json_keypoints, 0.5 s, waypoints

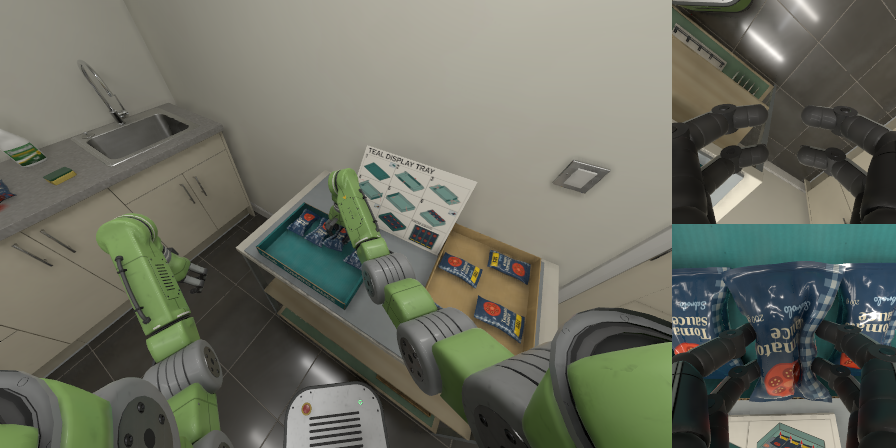R 631 -77 76, 0 0 -100, 63 77 0, 46, tips 18 -28 147, 18 34 148, -18 32 148, -18 -23 148. L 435 395 134, 0 0 -100, 0 100 0, 24, tips 19 20 131, 18 -20 131, -18 -20 131, -18 19 130. Base. Camera 112 -6 756, 64 -6 -76, -9 -100 0
{"right": {"points": [631.2, -78.0, 195.8, 610.1, -103.0, 75.7, 651.9, -51.8, 75.8], "thumb": [18.1, -28.3, 147.1], "index": [18.4, 33.9, 148.0], "middle": [-18.4, 32.0, 147.5], "ring": [-18.4, -23.4, 147.8]}, "left": {"points": [435.4, 394.6, 254.3, 435.2, 416.4, 134.3, 435.3, 372.6, 134.3], "thumb": [18.6, 19.9, 130.7], "index": [18.4, -19.8, 130.6], "middle": [-18.4, -19.9, 130.7], "ring": [-18.4, 19.3, 130.1]}, "base": [0.0, 0.0, 0.000]}

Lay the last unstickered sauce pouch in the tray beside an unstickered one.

{"right": {"points": [627.8, -76.6, 160.3, 612.1, -96.1, 40.2, 644.4, -56.4, 40.4], "thumb": [18.3, -23.6, 146.1], "index": [18.4, 25.0, 146.5], "middle": [-18.4, 24.0, 145.5], "ring": [-18.4, -15.0, 145.8]}, "left": {"points": [435.4, 394.5, 254.4, 435.2, 416.4, 134.4, 435.3, 372.5, 134.4], "index": [18.4, -20.1, 130.8], "middle": [-18.4, -19.8, 130.7], "ring": [-18.4, 19.5, 130.8]}, "base": [-0.1, 0.0, 0.000]}
